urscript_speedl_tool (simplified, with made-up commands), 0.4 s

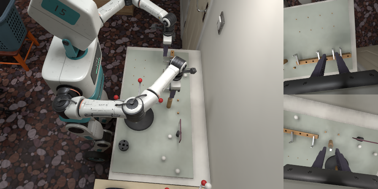R 164 1051 613, 0 100 0, -2 0 -100, 36. L 147 1076 934, 0 100 0, 8 -1 100, 36. Base. Camera 1235, 0 87 50, 100 0 0

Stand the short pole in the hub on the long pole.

right: speedl(in_tool([0.000, 0.000, 0.104, 0.00, 0.00, 0.02]), a=5)
right: rq_move(183)
left: speedl(in_tool([0.000, 0.000, 0.000, 0.00, 0.00, 0.00]), a=5)
left: rq_move(184)
set_base([0.000, 0.000, 0.000])
